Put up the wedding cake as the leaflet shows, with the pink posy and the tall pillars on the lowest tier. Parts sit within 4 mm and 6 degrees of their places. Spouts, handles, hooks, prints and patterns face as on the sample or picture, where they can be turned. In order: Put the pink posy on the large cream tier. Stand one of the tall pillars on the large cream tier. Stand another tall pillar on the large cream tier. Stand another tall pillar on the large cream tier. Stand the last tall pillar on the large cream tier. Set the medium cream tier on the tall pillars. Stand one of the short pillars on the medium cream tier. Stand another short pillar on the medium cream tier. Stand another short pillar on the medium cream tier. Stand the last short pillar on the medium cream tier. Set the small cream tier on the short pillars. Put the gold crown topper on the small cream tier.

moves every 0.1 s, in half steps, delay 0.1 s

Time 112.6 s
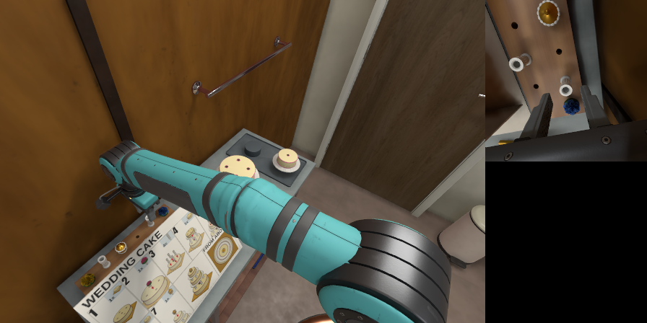C546 R436666353500600500418500557040

R502536499
hold
hold
R502498499500500500476
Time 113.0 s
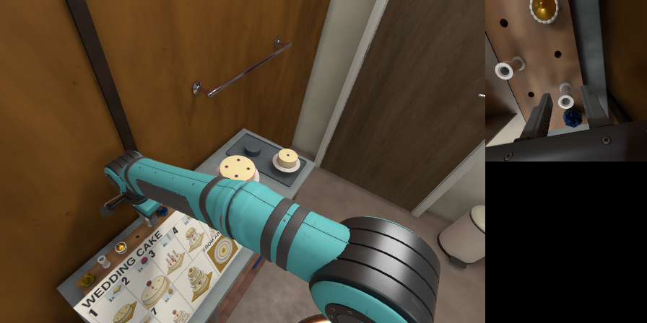C546 R436672353500600500418500557040

hold
hold
R502498499
hold
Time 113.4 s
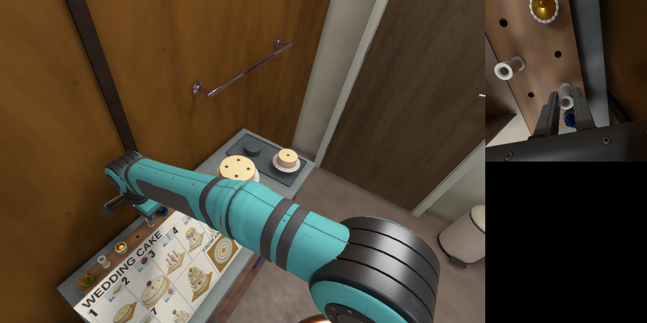C546 R436672353500600500418500557018

R502498499500500500497
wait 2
R502474499501500502495
R502450499
R502424499
R506412501500500500500
R523404508
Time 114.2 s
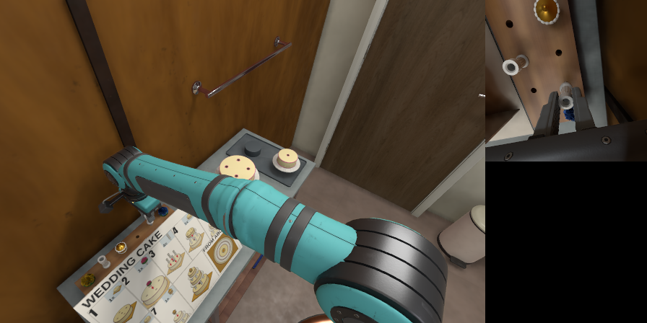C546 R436665353500600501418499557018

R550402519
R581408532
R605422542
R620430550
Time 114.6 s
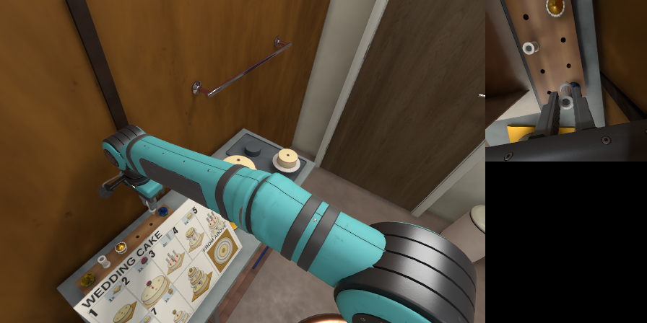C546 R444650357500600500418500557018

R627436553
R629436552
R629438552
R629438552
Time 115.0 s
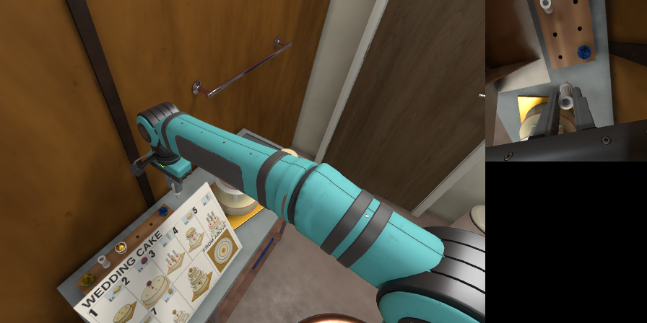C546 R464640365499600500418500557018

R629438552
R629436552
R629436552
R629436552
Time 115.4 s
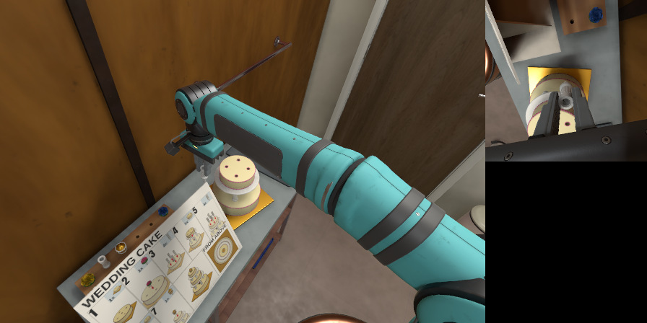C546 R484630374499600500418500557018

R628442550
R625464550
R614492545
R584526534
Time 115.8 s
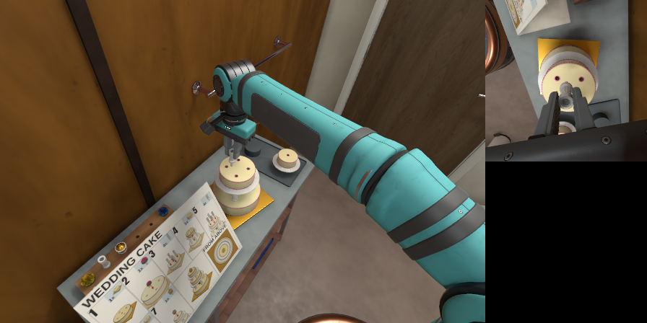C546 R506623383499600500418500557018

R550546519
R522540507
hold
R503506498
